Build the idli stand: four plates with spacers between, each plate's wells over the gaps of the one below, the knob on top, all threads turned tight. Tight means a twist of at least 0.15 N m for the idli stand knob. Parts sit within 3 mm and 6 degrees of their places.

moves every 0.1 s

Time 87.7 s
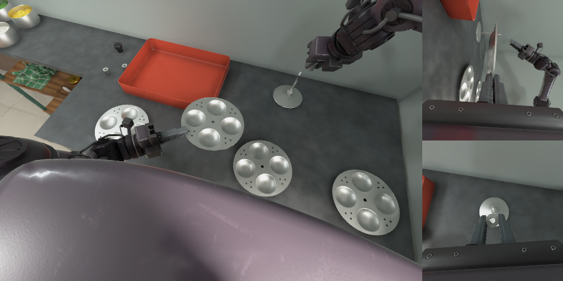C563 R577597367502587549600500495020e614524270 L487614321592507539506400503001e381546284

L555491525502489498500
R500499498 L555491525501489498500
L555491525501490498500
L555490525501490498500
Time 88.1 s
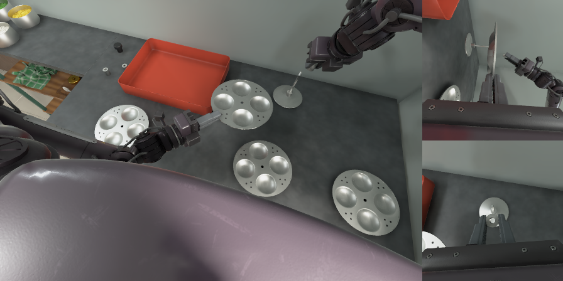C563 R577597367502587549600500495020e614524270 L511610333584504554503400502001e393563301

L553491524501490498500
L549492522502490498500
L540493518502492499500
L527494512501495499500
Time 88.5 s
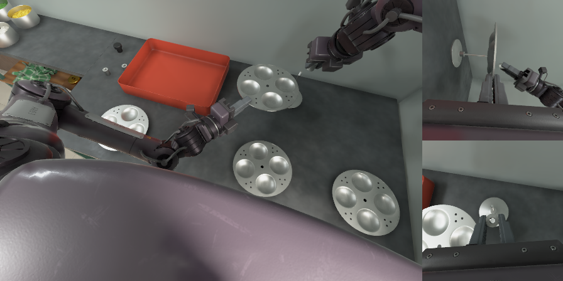C563 R577598367502587549600500495020e613524270 L531607343576501565501400501001e412577311

L514496506501497499500
L505498501
hold
hold
